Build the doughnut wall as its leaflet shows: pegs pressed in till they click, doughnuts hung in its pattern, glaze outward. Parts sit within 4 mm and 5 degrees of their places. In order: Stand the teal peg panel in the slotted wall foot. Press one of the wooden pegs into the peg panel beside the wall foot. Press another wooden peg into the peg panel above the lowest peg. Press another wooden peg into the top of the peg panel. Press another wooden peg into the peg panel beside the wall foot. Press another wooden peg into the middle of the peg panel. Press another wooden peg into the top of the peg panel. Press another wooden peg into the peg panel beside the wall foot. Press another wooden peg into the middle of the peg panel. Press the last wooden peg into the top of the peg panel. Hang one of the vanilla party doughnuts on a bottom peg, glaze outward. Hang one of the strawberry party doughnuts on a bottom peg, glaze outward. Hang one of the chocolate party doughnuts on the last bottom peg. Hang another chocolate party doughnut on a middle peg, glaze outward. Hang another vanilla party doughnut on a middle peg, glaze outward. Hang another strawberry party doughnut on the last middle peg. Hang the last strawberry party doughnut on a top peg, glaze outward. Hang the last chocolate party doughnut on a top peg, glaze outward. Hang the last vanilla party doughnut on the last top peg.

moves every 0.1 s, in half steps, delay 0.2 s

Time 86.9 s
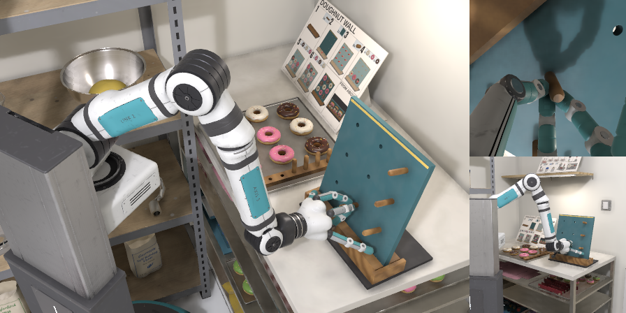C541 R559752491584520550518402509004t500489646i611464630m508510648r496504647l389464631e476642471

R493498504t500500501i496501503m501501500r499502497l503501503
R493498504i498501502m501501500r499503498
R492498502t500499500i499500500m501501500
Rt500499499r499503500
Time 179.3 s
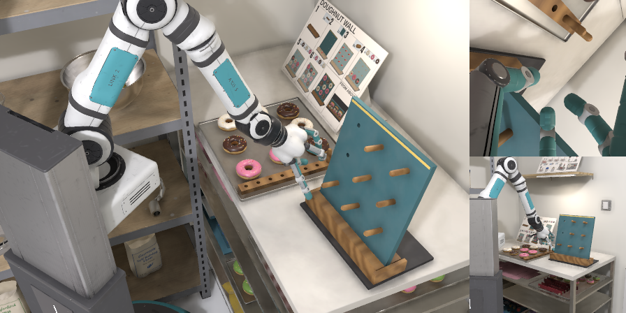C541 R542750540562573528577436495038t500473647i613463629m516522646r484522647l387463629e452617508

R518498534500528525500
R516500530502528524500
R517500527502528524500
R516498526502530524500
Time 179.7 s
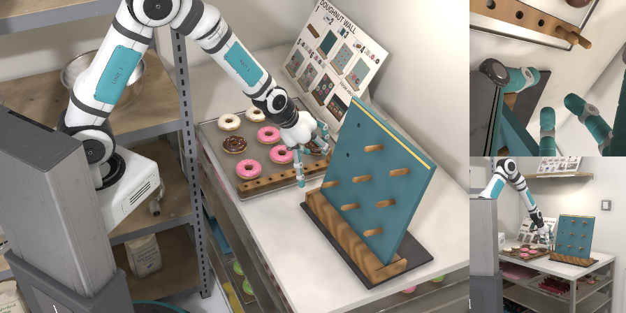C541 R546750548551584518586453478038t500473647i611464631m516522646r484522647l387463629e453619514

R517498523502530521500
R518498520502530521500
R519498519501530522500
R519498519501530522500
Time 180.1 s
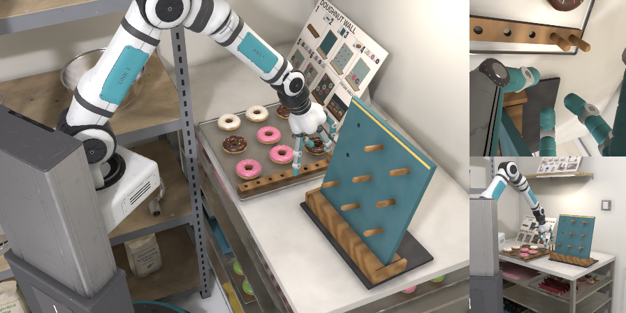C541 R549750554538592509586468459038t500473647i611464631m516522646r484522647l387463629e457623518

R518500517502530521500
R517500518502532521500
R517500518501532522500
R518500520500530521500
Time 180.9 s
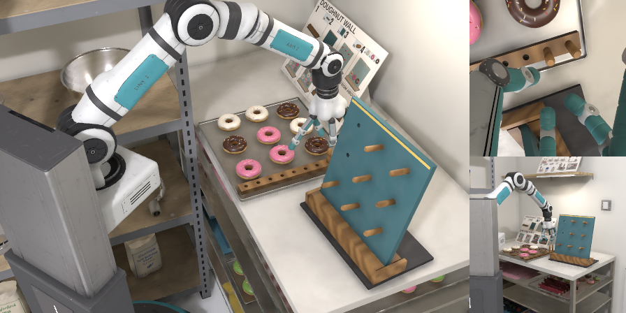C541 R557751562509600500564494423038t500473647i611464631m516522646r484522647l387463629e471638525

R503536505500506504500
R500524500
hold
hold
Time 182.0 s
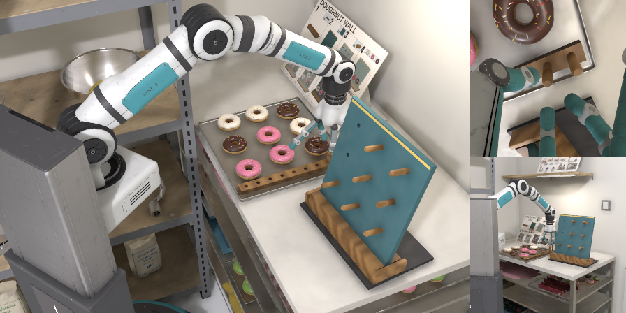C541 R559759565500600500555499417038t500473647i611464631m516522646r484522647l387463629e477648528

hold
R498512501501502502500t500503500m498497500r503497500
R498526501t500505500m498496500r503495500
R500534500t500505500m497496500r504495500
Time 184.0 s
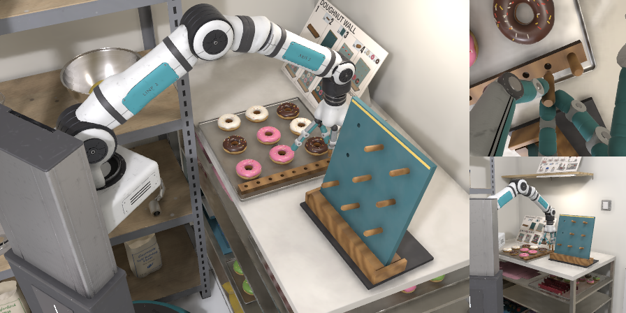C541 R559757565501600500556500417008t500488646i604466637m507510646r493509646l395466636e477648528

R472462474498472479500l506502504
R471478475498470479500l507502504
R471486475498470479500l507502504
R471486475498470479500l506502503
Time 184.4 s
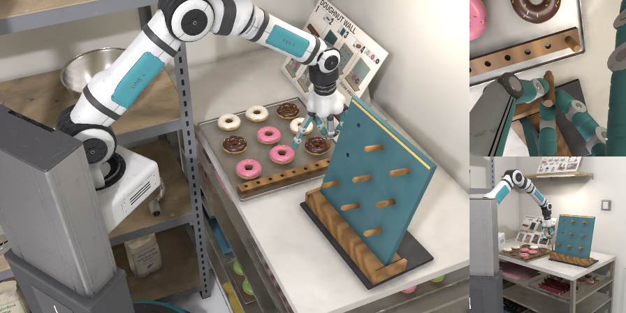C541 R554747560514599500569490428008t500488646i598468641m507510646r493509646l402468641e467634524

R469486476500470479500l505502503
R469486476500470479500
R470486473499470478500
R472486472498472476500
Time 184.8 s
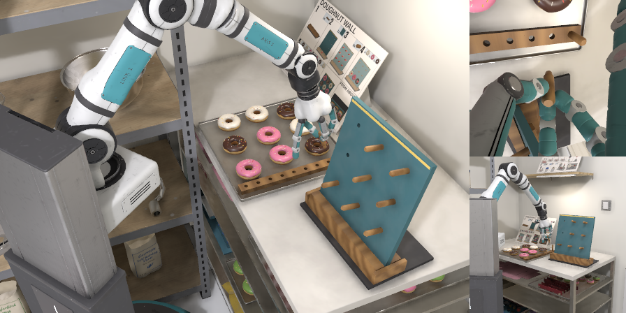C541 R549744555529595505581478445008t500488646i597468642m507510646r493509646l409470644e457624519

R473484471498472476500
R473486471498472479500
R476486468498472476500
R478486467498474474500
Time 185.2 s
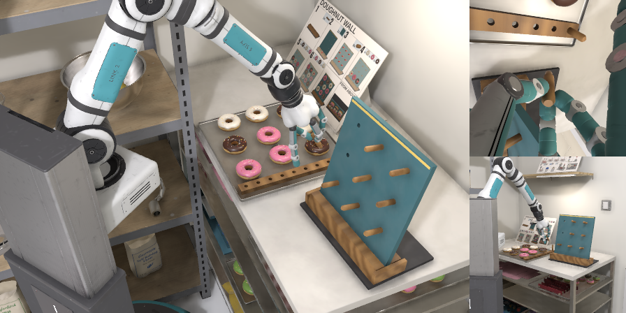C541 R543741550544589512585463464008t500488646i597468642m507510646r493509646l411471645e448616514

R480484463498474474500
R484484461499474473500
R488486456498476471500
R490486456498478471500
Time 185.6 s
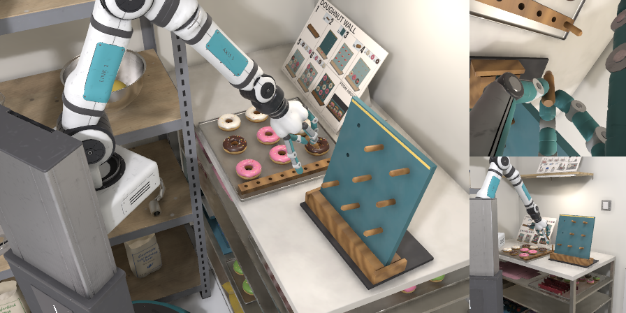C541 R539738543557580520582446482008t500488646i597468642m507510646r493509646l411471645e441612509

R495484453497480470500
R498484449499482469500
R500484445498482467500
R504484444496484466500
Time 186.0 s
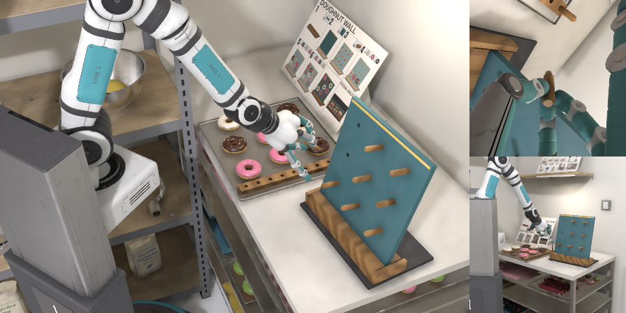C541 R538735534569566530570429496008t500488646i597468642m507510646r493509646l411471645e437610504

R506484443496486466500
R507484444497488465500
R507486444497490465500
R508486446497490465500t500524483m487482485r513481485
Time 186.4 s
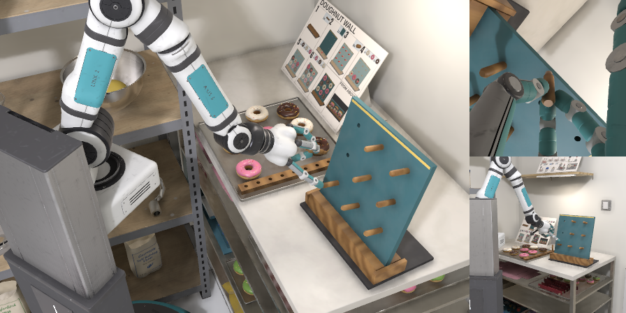C541 R539731522579549537551414505008t500488646i597468642m507510646r493509646l411471645e440611498

R510488454498492467500
R514492467499494473500
R525498487500498482500t500525481m486481484r514481483
R530502502499498489500
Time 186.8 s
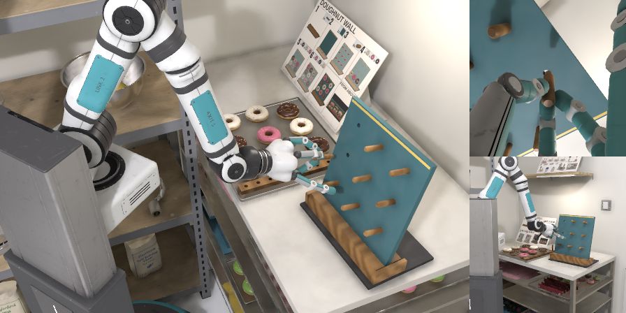C541 R541728512586530542528405509007t500488646i597468642m507510646r493509646l411471645e448614492

R522504507499500494500
hold
R498498501
hold
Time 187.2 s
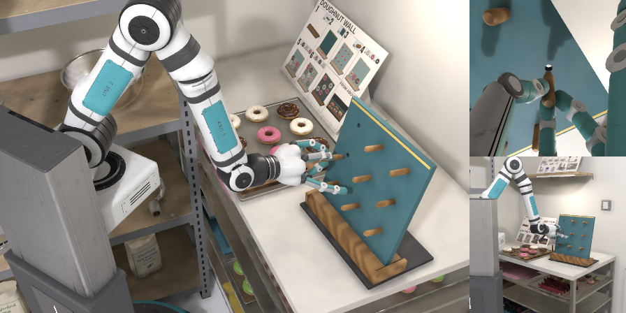C541 R546728512587524542521403510007t500489646i597468642m507510646r493509646l411471645e455618490

hold
hold
R498500501
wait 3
R506500503502498499500
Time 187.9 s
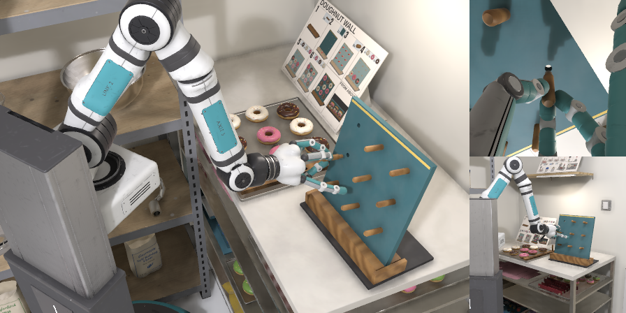C541 R546728512588524542521403510007t500489646i597468642m507510646r493509646l411471645e455618490

R514502506
R517502507
R513502507
R510502506
R509502504
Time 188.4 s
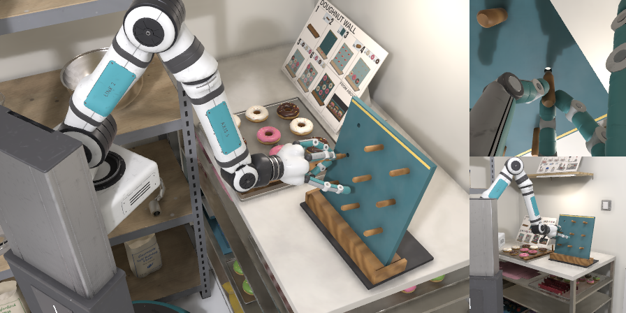C541 R549729513587523543521403510007t500489646i597468642m507510646r493509646l411471645e457620490

R509502504
R510500506
R513502507t500527480m485479481r515478481
R514502509t500530476m483476478r517476478
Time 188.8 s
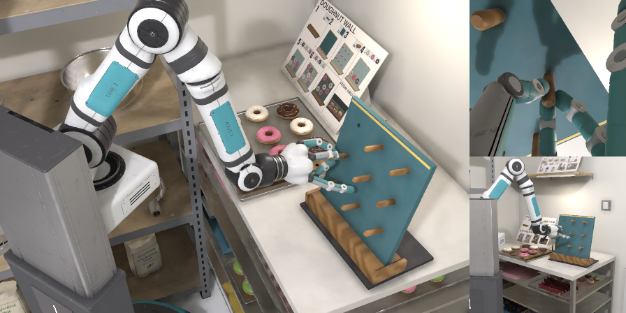C541 R551730514587523543521403510007t500489646i597468642m507510646r493509646l411471645e458621491

R514502509499498498500
R516502509m483477479
R515502508500500500500
hold
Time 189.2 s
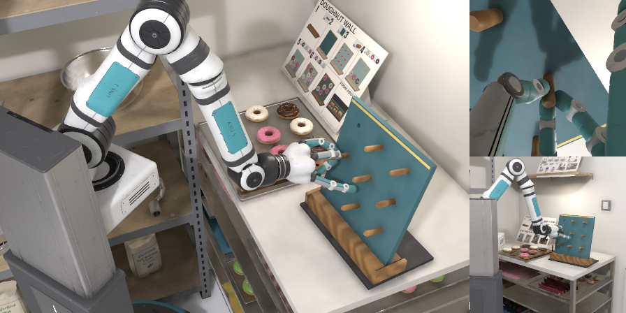C541 R552730515587523543520403510007t500489645i597468642m507510646r493509646l411471645e459621491

R507500505
R505500504
hold
hold
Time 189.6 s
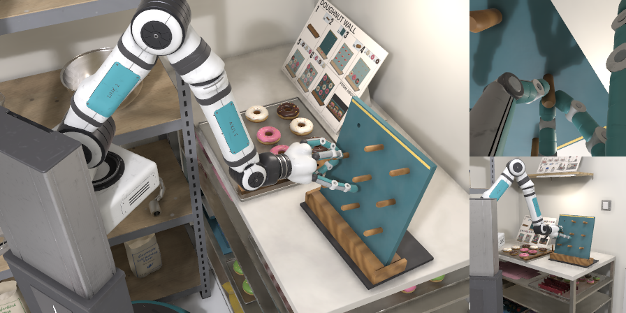C541 R553730515587523543521403510007t500489645i597468642m507510646r493509646l411471645e460622492

R504500503t500522485i502500499m488483486r513482486
R503500501t500507497i501500500m496495497r504494497
R503498501t500499500m500501500r499500500
R501498502
R500498500t500500499i499500500m500500499r500500499
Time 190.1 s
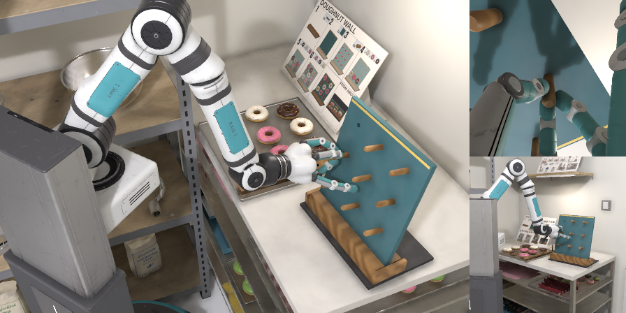C541 R553730515587523543520403510009t500488646i598468642m508511646r493510647l411471645e460622492

R495498498t500500499i499500501m500500499r500501499
R482494492t500497499i501499499m502502499r498503499l498499499
R467492486t500493500i506498496m505506500r495508500l490497495
R452488482500500504500t500488500i510497492m507509500r493510500l487496492
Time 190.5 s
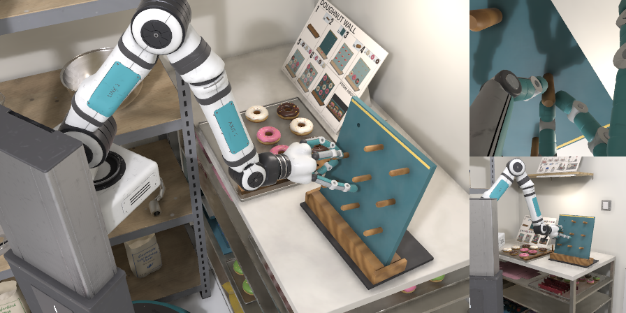C541 R552730515587523543521403510012t500486646i597468642m508512646r492511646l411471645e459621491

R443488487499502512500t500490501i510497492m506508501r494509501l488496492
R458492511501504522500i509497492l490497493
R480498540501506531500i507498494l489496491
R494502557500510534500l492497493
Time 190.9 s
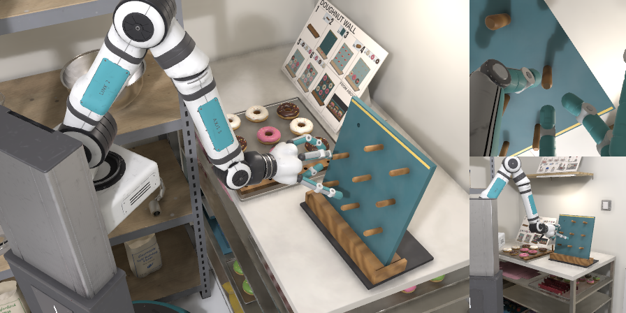C541 R542728512586528542527404510034t500474646i606465635m515520646r485520646l398467638e452617490

R496504561501512536500i503499498
R499506562503512535500l496499496
R498504560503514535500
R500504559504516534500
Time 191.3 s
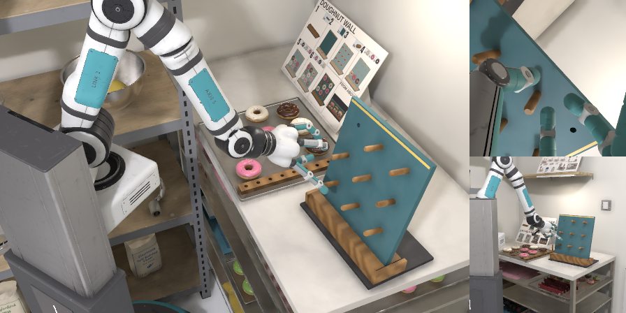C541 R541729524579548537550414505037t500473646i612463629m515521646r484522647l391464633e441611497

R503506557504518532500
R508508553503518530500
R508510550503520530500
R510510544503522530500
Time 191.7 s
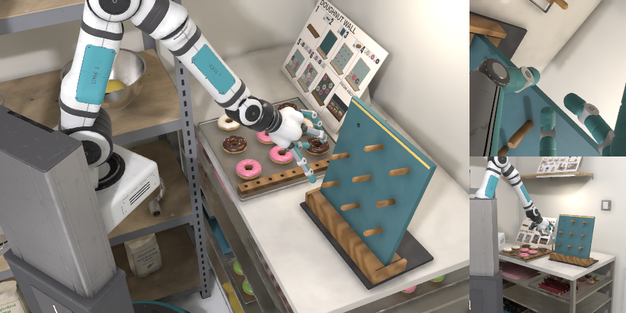C541 R541731536570566529569428495037t500473646i613463629m515521646r484522647l391465633e437610503

R514512543503524530500
R519512540502524529500
R520514537501524527500
R522516533502526526500
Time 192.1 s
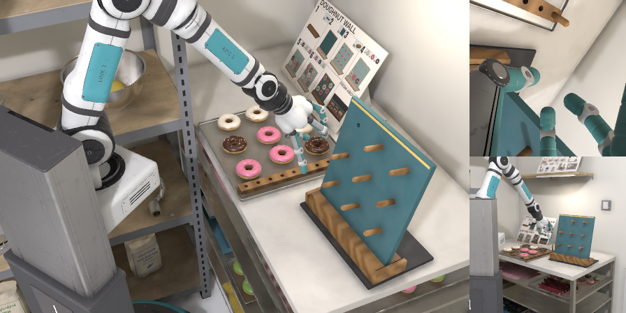C541 R544734545558579520582445481037t500473646i613463629m515521646r484522647l391465633e440611508

R526516532502526524500
R527516529502528524500
R528518526502528524500
R529518525502528524500
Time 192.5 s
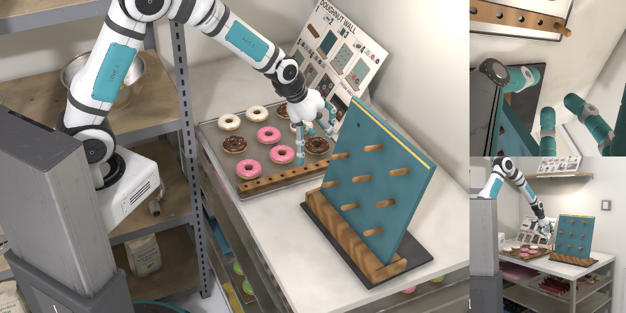C541 R549738553544589511585462464037t500473646i613463629m515521646r484522647l391465633e448616514

R531518524502528524500
R531518524502530521500
R531518524502530521500
R532518526502530521500
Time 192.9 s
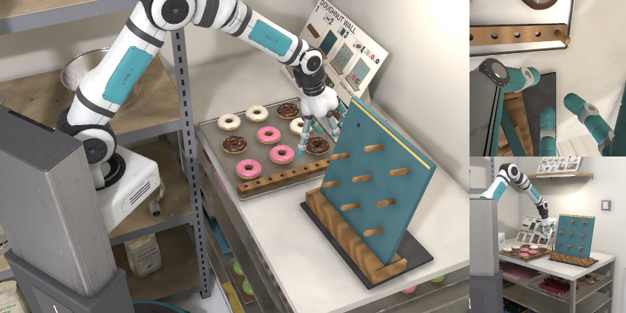C541 R555743558529596504581477446037t500473646i613463629m515521646r484522647l391465633e459625520

R534520525502530521500
R532520526501528520500
R529522525501528520500
R524530524502526517500
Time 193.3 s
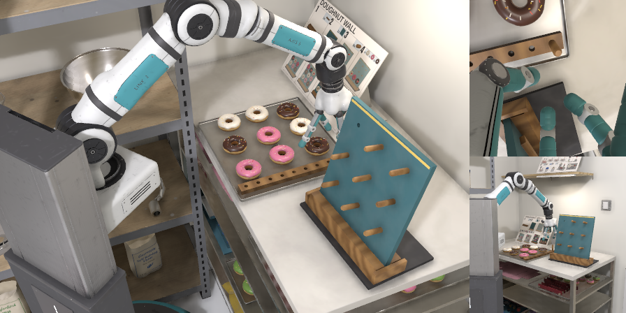C541 R562747563513599500569491428037t500473646i613463629m515521646r484522647l391465633e470637525

R519538519501520515500
R509540513503512510500
R503538505502506504500
R498522501
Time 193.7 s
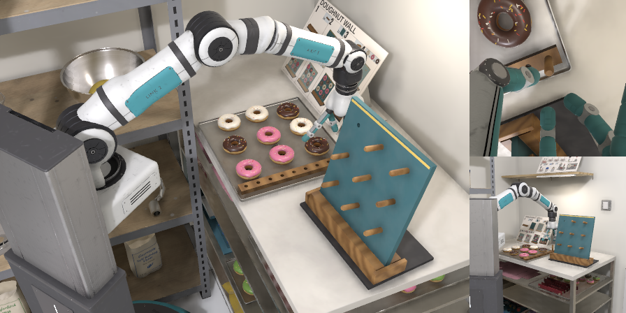C541 R567755568501600500557499418037t500473646i613463629m515521646r484522647l391465633e479653529

hold
hold
hold
hold
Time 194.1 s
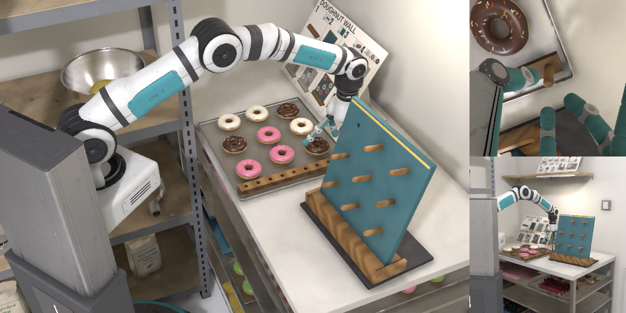C541 R567759569500600500555500417037t500473646i613463629m515521646r484522647l391465633e481657530

hold
R499496498
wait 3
R497512499t500503500m498498500r502497500
R496526497t500505500m497496500r503496500
R498534496r503496500
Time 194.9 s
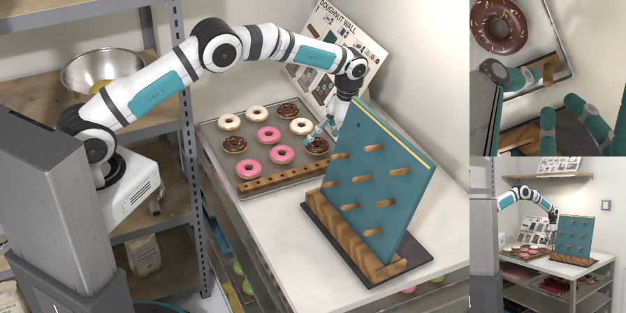C541 R568759569500600500555500417037t500473646i613463629m515521646r484522647l391465633e481657530

R498532496t500505500m497496500r503496500
R497526499t500505500m497496500r503496500
R497516499t500505500m497496500r503496500
R497506499t500505500m497496500r503496500
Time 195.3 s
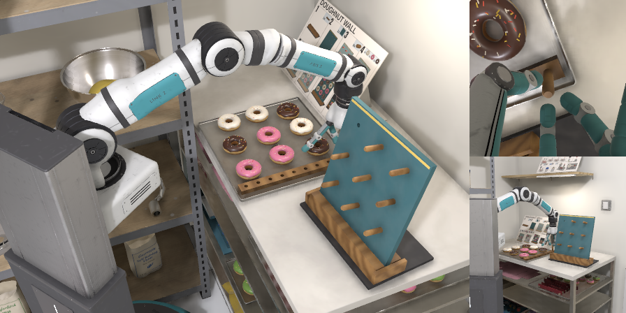C541 R568765568500600500555500417027t500478647i613463629m513518646r487518647l391465633e483660530

Rt500505500m497496500r503495500
Rt500505500m497496500r503495500
Rt500505500m497496500r503495500
Rt500501500m497495500
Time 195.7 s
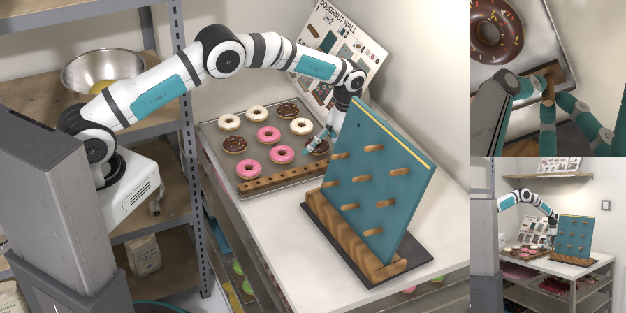C541 R567768569500600500555500417016t500485647i613463629m509513647r491513647l391465633e483661530

Rt500507496m496494496r505494496l497499497
R497496499t500519486i497501502m490486488r511485487l499500499
R497476499498500501500t500530476i494502505m484479479r517478479l502501502
R497450499t500531474i494502505m483477478r517476477l505501504
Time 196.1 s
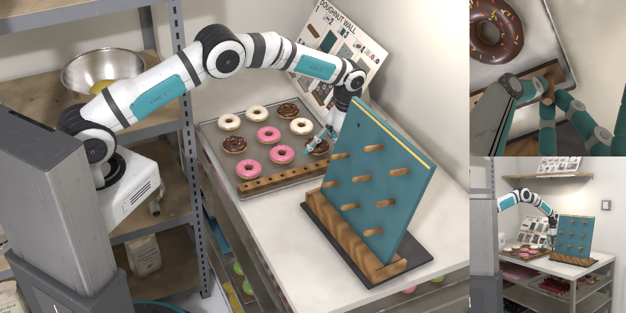C541 R567768568500600500555500417010t500486647i613463629m508510648r492510648l391465633e483661530

R497426495501498497500t500530476i494502505r517476478l505501504
R492414489499494494500i494502505l505501504
R481416474498484488500i494502504l504501503
R467430459497476481500i494502504l503501502
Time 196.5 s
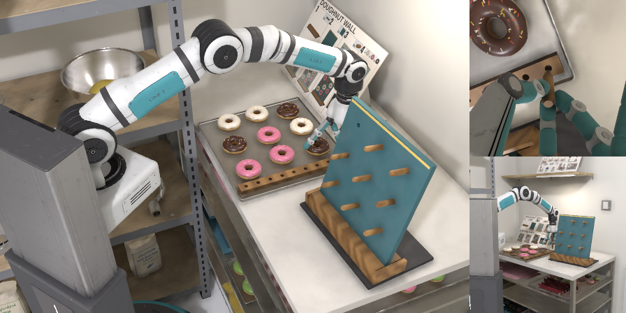C541 R567759568500600500556500417007t500489645i606465635m507510646r493510646l395466636e481656530

R458446450495472478500i494502504
R454460447494468476500i493502504l501501501
R452468448494468476500i493502504l503501502
R452470448497470477500i494502503
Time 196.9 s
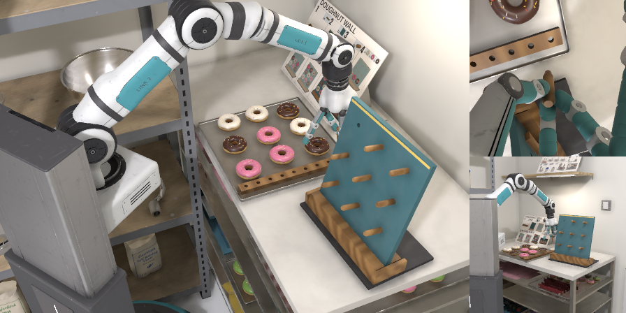C541 R562744561513599499567490427007t500489645i599468640m507510646r493510646l400467640e470637524

R454468447497470477500i495502503l501500500
R457468448497470477500t500529477l501500500
R459470452496472475500i497501501m483477479l502501501
R463470452498472474500l504502502
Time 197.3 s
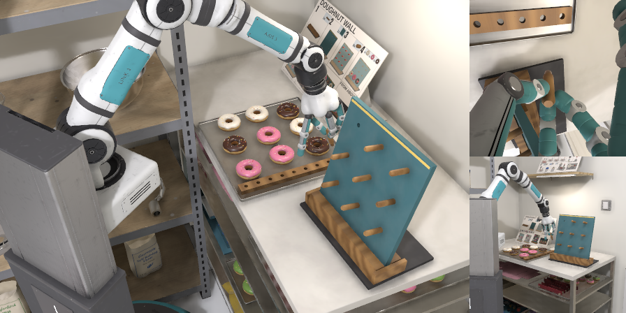C541 R553738550531595501579475445007t500489645i592470644m507510646r493510646l402468641e455621517

R466470453498472474500l505502503
R470470452498474474500
R476470454498474471500l504501502
R479470457497476470500
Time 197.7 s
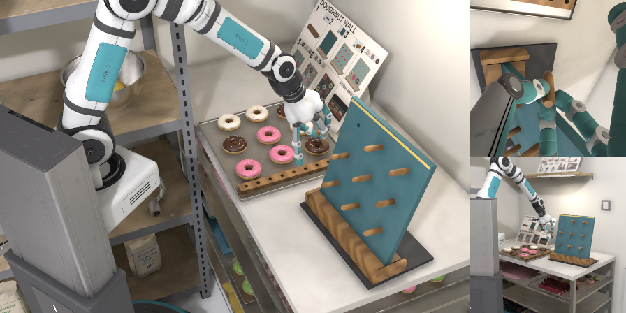C541 R545731540548587507583458463007t500489645i589471645m507510646r493510646l406470643e441612509

R485470458497476470500
R491470462497476470500
R497468461496478468500l502500500
R501468463495480469500
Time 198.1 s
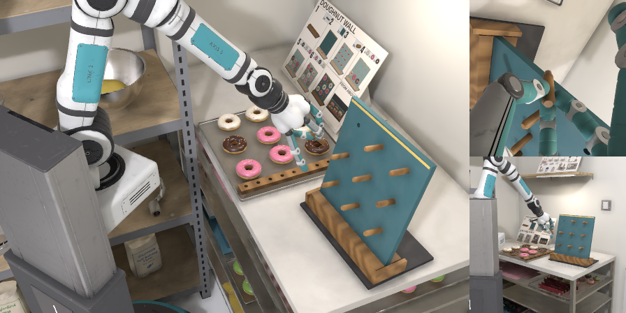C541 R541725532564575516577440479007t500489645i589471645m507510646r493510646l409471645e430607502

R504468464495480469500
R509470466496480468500
R511470465496480466500
R512470467494480467500
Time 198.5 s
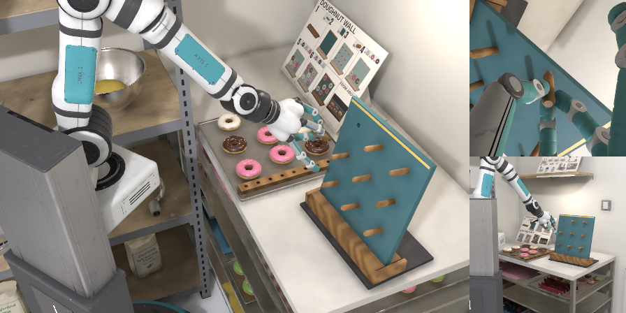C541 R541718524576560525563423493007t500489645i589471645m507510646r493510646l411471645e424606499

R510468468494482467500
R510468468496484466500
R514474470496486468500
R518480479497488472500
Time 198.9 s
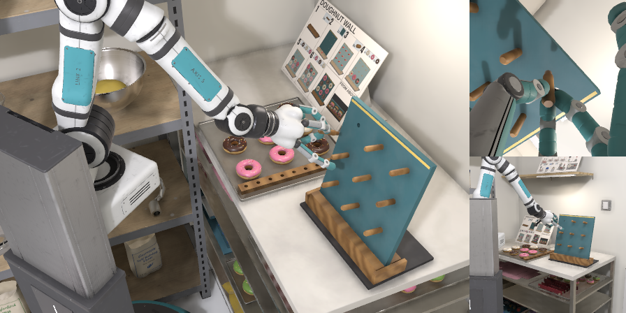C541 R544711517584542535543410504007t500489645i589471645m507510646r493510646l411471645e426606496

R528490492499492480500
R531498504498496488500
R522502507
hold
